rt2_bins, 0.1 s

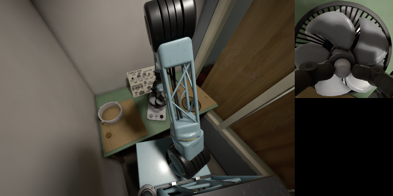R 594 -11 979, -2 -3 -100, -72 -69 3, 26, tips 0 -27 158, 30 100 175, 0 22 160, -30 97 176. Base. Camera 15 191 1700, 61 -10 -78, -16 -99 0

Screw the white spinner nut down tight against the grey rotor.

0 128 128 128 128 128 167 213 128 129 128 128 132 125 128 128 128 128 133 125 128 128 128
